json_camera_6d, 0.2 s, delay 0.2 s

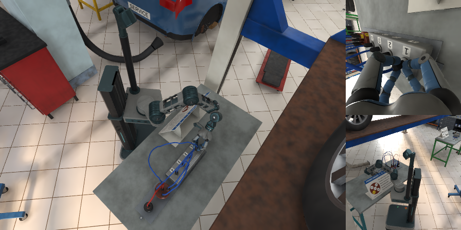R 175 231 1370, -45 83 33, 84 26 48, 11, tips 0 -22 155, 10 0 150, 0 7 149, -23 0 155. Base. Camera 1363, 4 -51 -86
{"arm": {"position": [0.175, 0.231, 1.370], "rotation": [-0.314, -0.494, 0.811, 0.836, 0.261, 0.483], "gripper": 0.011, "thumb": [0.000, -0.022, 0.155], "index": [0.010, 0.000, 0.150], "middle": [0.000, 0.007, 0.149], "ring": [-0.023, 0.000, 0.155]}, "base": [0.000, 0.000, 0.000]}

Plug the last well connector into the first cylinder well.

{"arm": {"position": [0.175, 0.233, 1.373], "rotation": [-0.316, -0.500, 0.806, 0.836, 0.255, 0.486], "gripper": 0.000, "thumb": [0.000, -0.016, 0.152], "index": [0.004, 0.000, 0.146], "middle": [0.000, 0.003, 0.145], "ring": [-0.014, -0.001, 0.150]}, "base": [0.000, 0.000, 0.000]}
